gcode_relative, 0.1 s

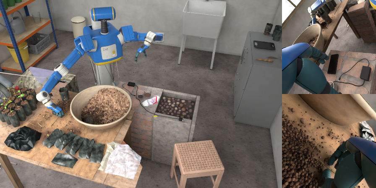R 552 -631 696, 0 0 -100, 79 61 0, 4, tips 18 33 107, 18 61 108, 6 44 74. L 400 204 936, 0 0 -100, -17 98 0, 96, tips 15 12 123, 21 -106 124, 4 -106 125. Base. Camera 2153 -732 2137, -68 36 -63, 47 88 0

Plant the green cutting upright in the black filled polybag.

T1 G91 G1 X0.0 Y0.0 Z0.0 A0.0 B0.0 C0.0 S0.0
